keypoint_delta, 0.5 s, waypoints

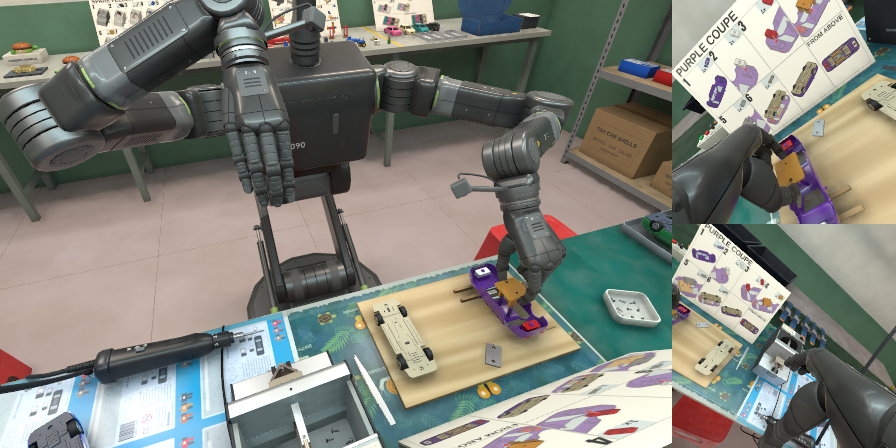R -88 260 453, 0 100 0, 29 0 -96, 96, tips 15 -12 123, 21 106 124, 4 106 125, -13 107 122, -28 104 102. L 294 487 440, -1 100 0, -33 0 94, 24, tips 15 -19 124, 15 -72 126, 7 -44 64, -10 -42 57, -22 -41 52. Base. Camera 1312, -1 61 79, 100 2 0

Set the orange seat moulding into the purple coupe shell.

L499529500505499484495499512t500492499i501507499m500500500r500501501l501501501 B500500500
